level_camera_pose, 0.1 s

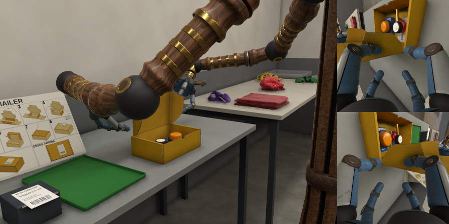R 19 307 1456, -43 61 -67, -86 -50 9, 84, tips 0 -52 179, 51 -1 178, 0 52 179, -52 0 179. L -189 307 1198, 55 61 56, 28 50 -82, 83, tips 0 51 179, 51 1 179, 0 -51 178, -51 0 179. Base. Camera 1255, -1 23 97, 100 2 0
R505577614457561433414450509084t500500500i500500500m500500500r500500500 L453577549555561556528550418083t500500500i500500500m500500500r500500500 B500500500

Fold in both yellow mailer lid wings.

R501578610447548430422440518084t500499500i501501500 L456578554557548567534560428083i502499500r499500500
